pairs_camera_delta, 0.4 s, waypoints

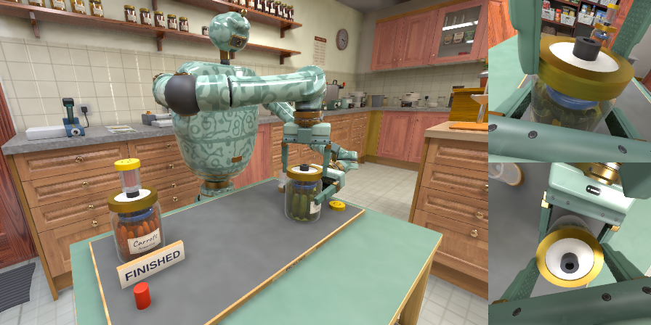R 160 18 589, 3 96 28, 93 8 -36, 91. L 157 83 604, -77 41 -49, -60 -21 77, 95. Base. Camera 331, -2 -96 -28

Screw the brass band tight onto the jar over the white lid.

R: position x=+0 y=+0 z=-2 rotation rx=-0.1 ry=+14.0 rz=+4.0 grip=-12 | L: position x=+0 y=-1 z=+1 rotation rx=+0.1 ry=+0.1 rz=-0.3 grip=-11 | base forward=+0 left=+0 turn_left=+0.0
